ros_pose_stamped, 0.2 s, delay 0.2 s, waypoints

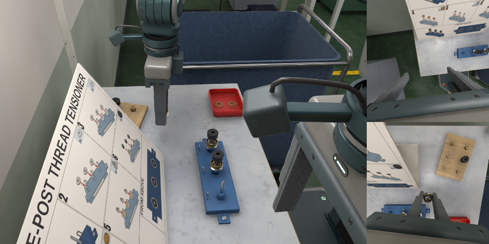R 638 -18 99, 1 0 -100, -16 -99 0, 29. L 505 404 245, 0 0 -100, 0 -100 0, 128. Base. Camera 656 531 555, -10 -75 -66, -99 10 2
right_pose: {position: {x: 0.6376, y: -0.0176, z: 0.0994}, orientation: {x: -0.997, y: 0.080, z: -0.005, w: 0.001}}
right_gripper: {position: 0.0291}
left_pose: {position: {x: 0.5047, y: 0.4037, z: 0.2453}, orientation: {x: 1.000, y: 0.000, z: -0.001, w: 0.001}}
left_gripper: {position: 0.1280}
base: {forward: 0.0000, left: 0.0000, turn_left: 0.000}

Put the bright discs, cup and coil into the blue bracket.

right_pose: {position: {x: 0.5912, y: 0.0397, z: 0.1006}, orientation: {x: -0.999, y: 0.054, z: 0.000, w: 0.002}}
right_gripper: {position: 0.0000}
left_pose: {position: {x: 0.5044, y: 0.4032, z: 0.2456}, orientation: {x: 1.000, y: 0.000, z: 0.000, w: 0.000}}
base: {forward: 0.0005, left: 0.0006, turn_left: 0.000}
